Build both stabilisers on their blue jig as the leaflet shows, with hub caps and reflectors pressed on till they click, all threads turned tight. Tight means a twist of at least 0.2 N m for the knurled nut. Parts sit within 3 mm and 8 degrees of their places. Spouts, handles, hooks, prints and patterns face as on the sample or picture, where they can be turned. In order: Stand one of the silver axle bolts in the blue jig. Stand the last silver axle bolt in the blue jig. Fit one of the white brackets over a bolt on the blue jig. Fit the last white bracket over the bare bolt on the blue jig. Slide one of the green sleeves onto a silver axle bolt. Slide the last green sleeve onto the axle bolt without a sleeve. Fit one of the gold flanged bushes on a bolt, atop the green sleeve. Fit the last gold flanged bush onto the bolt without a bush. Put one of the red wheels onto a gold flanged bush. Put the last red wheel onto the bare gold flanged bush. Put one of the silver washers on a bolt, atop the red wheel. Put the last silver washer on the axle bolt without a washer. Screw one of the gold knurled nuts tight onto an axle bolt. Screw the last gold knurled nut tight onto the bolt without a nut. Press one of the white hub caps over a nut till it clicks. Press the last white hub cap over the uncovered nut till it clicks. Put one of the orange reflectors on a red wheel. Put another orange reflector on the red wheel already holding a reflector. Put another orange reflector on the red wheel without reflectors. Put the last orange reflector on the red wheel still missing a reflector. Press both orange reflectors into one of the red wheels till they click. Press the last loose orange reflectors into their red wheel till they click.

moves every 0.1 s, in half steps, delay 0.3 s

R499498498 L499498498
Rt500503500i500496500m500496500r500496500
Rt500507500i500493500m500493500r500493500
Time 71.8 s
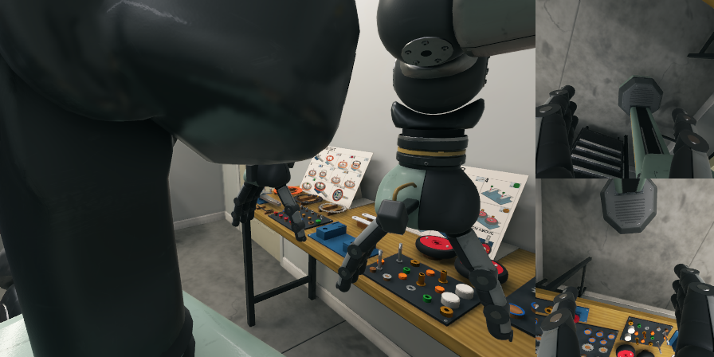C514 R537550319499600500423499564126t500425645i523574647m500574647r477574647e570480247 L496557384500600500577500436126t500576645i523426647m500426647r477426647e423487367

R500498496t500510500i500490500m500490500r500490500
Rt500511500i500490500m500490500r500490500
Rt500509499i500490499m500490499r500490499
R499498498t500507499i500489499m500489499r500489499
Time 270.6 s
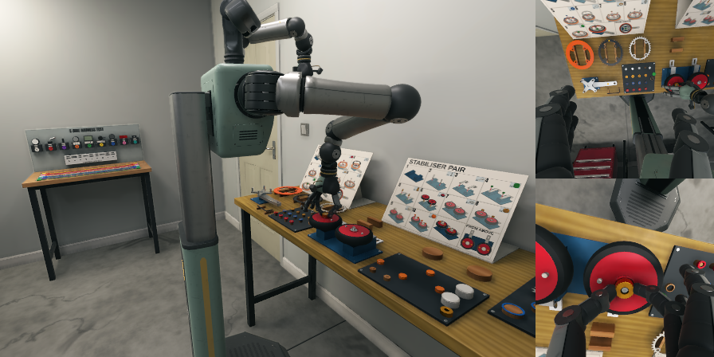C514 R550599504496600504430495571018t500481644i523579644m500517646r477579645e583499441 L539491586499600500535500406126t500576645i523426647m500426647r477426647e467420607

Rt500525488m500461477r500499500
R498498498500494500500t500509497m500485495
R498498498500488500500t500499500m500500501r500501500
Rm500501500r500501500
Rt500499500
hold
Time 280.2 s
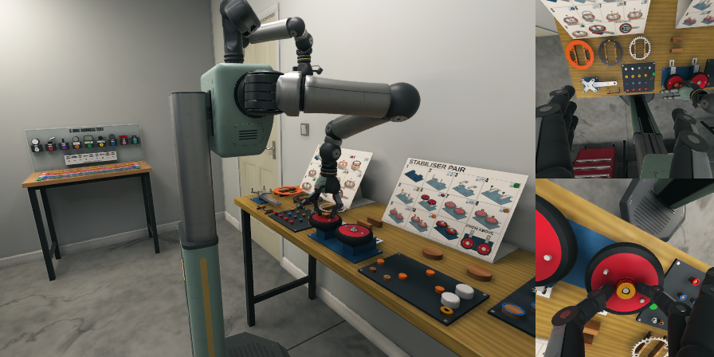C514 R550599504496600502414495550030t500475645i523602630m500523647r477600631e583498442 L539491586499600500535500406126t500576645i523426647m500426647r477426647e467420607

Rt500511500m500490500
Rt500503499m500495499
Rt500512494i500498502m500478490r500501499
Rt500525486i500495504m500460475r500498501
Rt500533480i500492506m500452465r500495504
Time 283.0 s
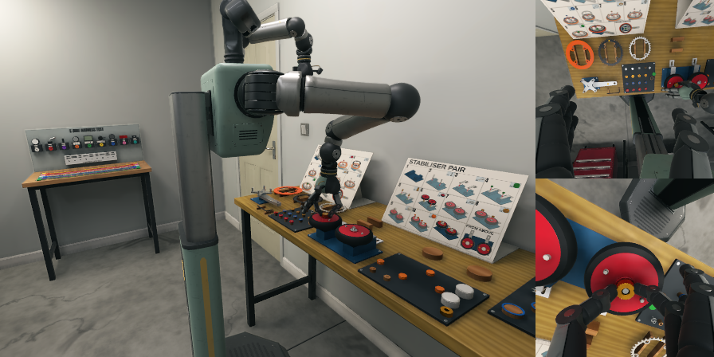C514 R550599504495600502414495550018t500482644i523578645m500518646r477584643e583498442 L539491586499600500535500406126t500576645i523426647m500426647r477426647e467420607

R500514498500506500500
R500518498500508500500
R500522498500512502500
R500522498500520502500
R499522496500526502500
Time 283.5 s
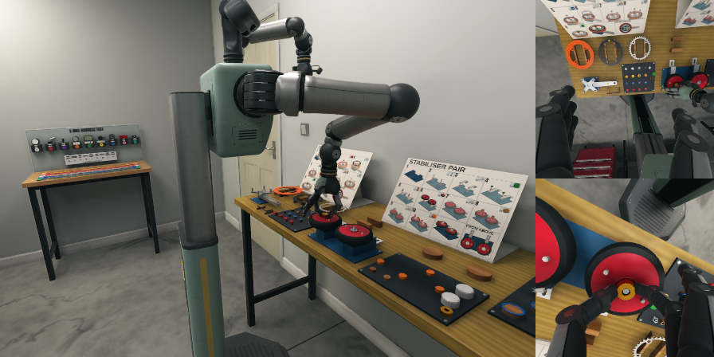C514 R550599504496600502415495552018t500483643i523578645m500518646r477584643e583499442 L538490586500600500535500406126t500576645i523426647m500426647r477426647e467420607

R498522498500530500500e498514502
R498522498498532500500
R498522498498532502500
R498522498500530502500
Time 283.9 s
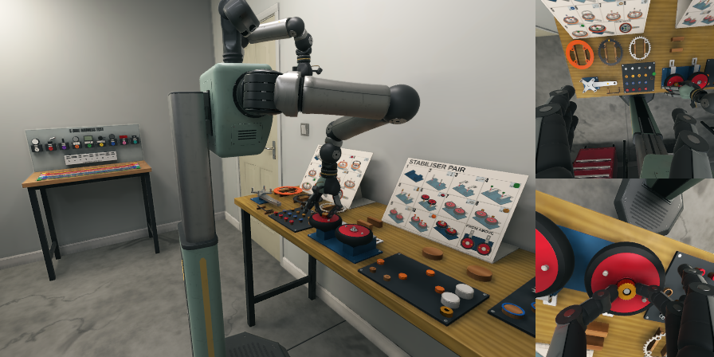C514 R551599504496600503423495564018t500484642i523578645m500519646r477584643e583500441 L538491586500600500535500406126t500576645i523426647m500426647r477426647e467420607

R498522498500520500500
hold
R500522498
hold
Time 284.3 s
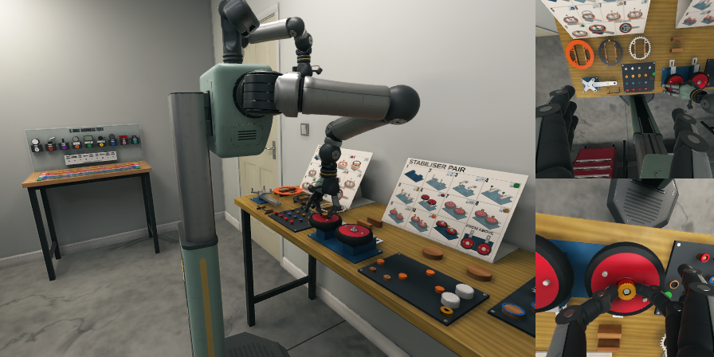C514 R550599504497600504436495577018t500484642i523578645m500519645r477584643e583500440 L538491586500600500535500406126t500576645i523426647m500426647r477426647e467420607

R500522498500506502500
R500522498500518502500
R500522498500528500500
R500522500500534500500
R502522500498532500500
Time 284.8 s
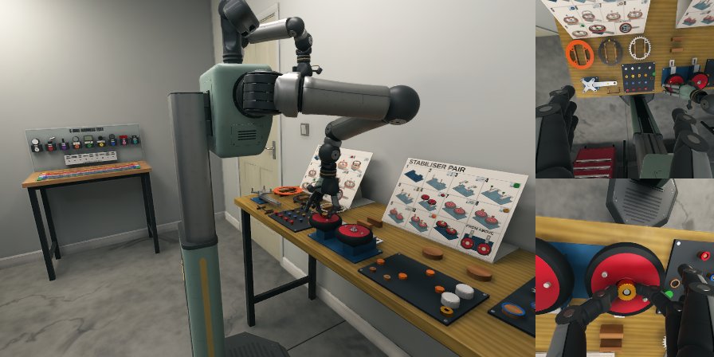C514 R550599504497600504438495578018t500484642i523578645m500519645r477584643e583500440 L538490586500600500535500406126t500576645i523426647m500426647r477426647e467420607

R504520501498522500500
hold
hold
R506520501500506500500
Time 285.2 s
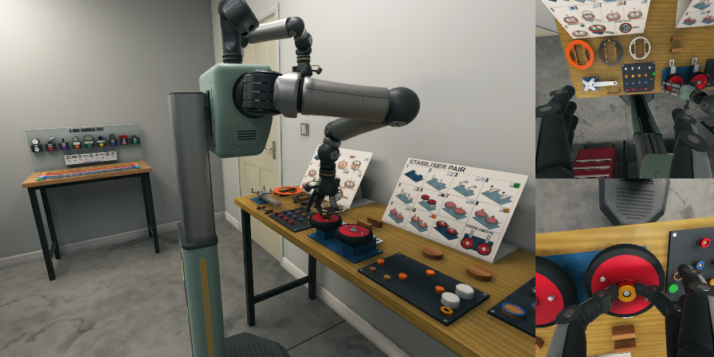C514 R550600503498600505454495589017t500484642i523578645m500519645r477584643e583501440 L538490586500600500535500406126t500576645i523426647m500426647r477426647e468420607

hold
Rt500524488m500460477r500504498
R502520500500498500500t500508497m500485495r500501499
R500518498500494500500t500499500m500500501r500499500
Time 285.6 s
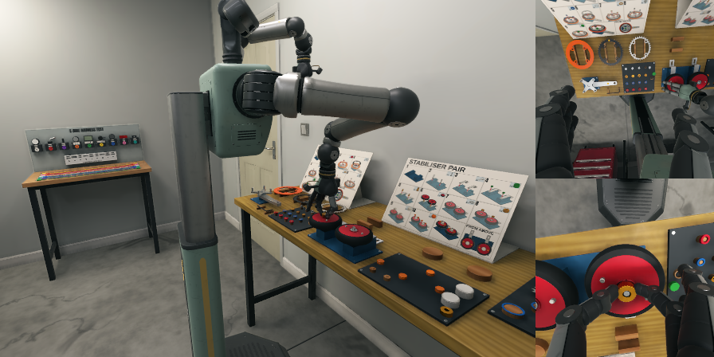C514 R550600503498600505456495590017t500484642i523578645m500519646r477584643e582502440 L538490586500600500535500406126t500576645i523426647m500426647r477426647e468420607

R500512498498496500500r500499501
R498506500m500500501r500497502
R498500500t500499501m500501500
R498494498t500496501i500505498m500503500r500503498
